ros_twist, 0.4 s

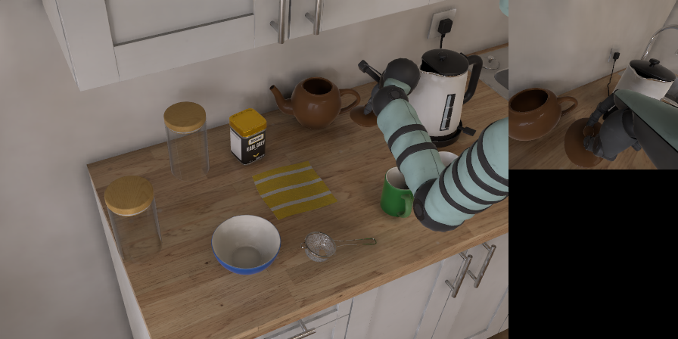R 572 -163 140, 32 26 -91, 49 -87 -7, 4, tips 14 34 124, 22 61 125, 5 45 63, -12 42 56, -28 40 51. Base. Camera -366 592 1042, 66 -30 -69, -42 -91 0

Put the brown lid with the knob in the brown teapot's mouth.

twist: {linear: {x: 0.188, y: 0.054, z: 0.074}, angular: {x: 0.00, y: -0.01, z: -0.32}}
gripper: {position: 0.000}
thumb: {thumb_x: 0.000, thumb_y: 0.000, thumb_z: 0.000}
index: {index_x: 0.000, index_y: 0.000, index_z: 0.000}
middle: {middle_x: 0.000, middle_y: 0.000, middle_z: 0.000}
ring: {ring_x: 0.000, ring_y: 0.000, ring_z: 0.000}
little: {little_x: 0.000, little_y: 0.000, little_z: 0.000}
cmd_vel: {linear: {x: 0.000, y: 0.000}, angular: {z: 0.000}}
